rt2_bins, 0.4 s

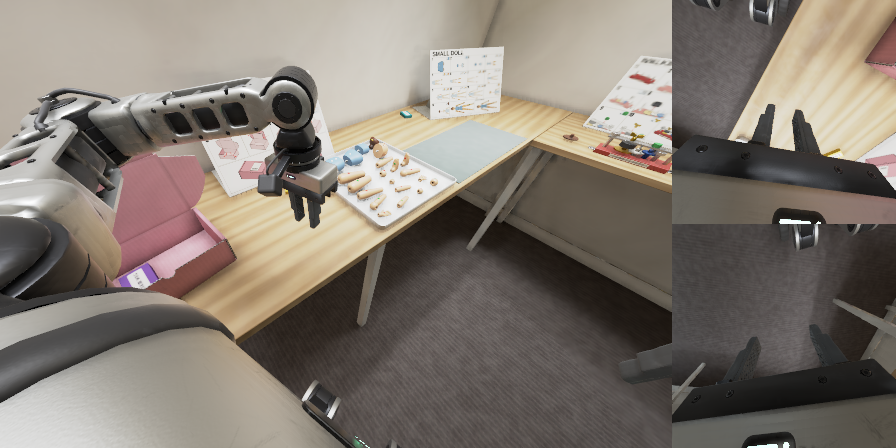R 338 -256 949, 0 0 -100, 0 100 0, 69. L 342 255 950, 0 0 -100, 0 100 0, 26. Base. Head 32 46. Camera 108 43 1251, 59 37 -72, 53 -85 0

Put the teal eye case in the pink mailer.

0 128 128 128 128 128 128 96 128 128 128 128 128 128 196 118 129 89 128 128
